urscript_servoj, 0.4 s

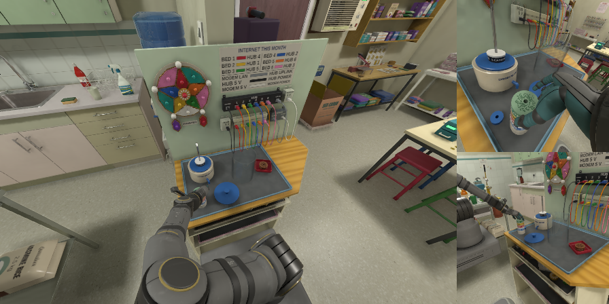R joints -102 48 -64 130 -16 18 145, 431 146 122, 50 19 -85, 37 -93 0, 45, tips 12 0 104, 12 79 105, 6 37 62. Torso joints 569. Base. Head -18 44. Camera 17 134 766, 68 -22 -69, -31 -95 0
servoj([-1.7760, 0.8405, -1.1207, 2.2622, -0.2768, 0.3225, 2.5221])
rq_move(113)
set_thumb([0.012, 0.000, 0.104])
set_index([0.012, 0.079, 0.105])
set_middle([0.006, 0.037, 0.062])
set_torso([0.569])
set_base([0.000, 0.000, 0.0000])
set_head([-0.3146, 0.7679])

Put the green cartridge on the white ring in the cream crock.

servoj([-1.7267, 0.8651, -1.0797, 2.2321, -0.2641, 0.3107, 2.5182])
rq_move(148)
set_thumb([0.012, 0.007, 0.104])
set_index([0.012, 0.070, 0.105])
set_base([0.000, 0.000, 0.0001])
set_head([-0.3127, 0.7682])
